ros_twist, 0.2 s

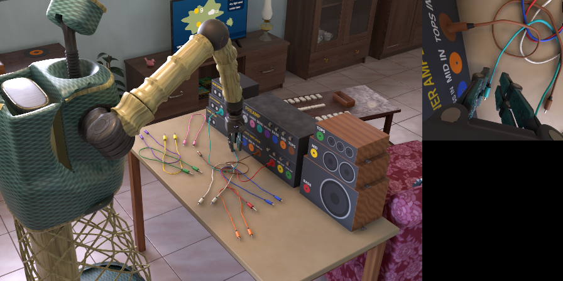R 761 -10 54, 5 -2 -100, -92 39 -5, 23. Base. Camera -525 -1671 1350, 49 70 -52, 83 -56 1

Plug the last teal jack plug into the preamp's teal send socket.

twist: {linear: {x: 0.007, y: 0.006, z: -0.039}, angular: {x: 0.00, y: 0.00, z: 0.00}}
gripper: {position: 0.023}
cmd_vel: {linear: {x: 0.000, y: 0.000}, angular: {z: 0.00}}
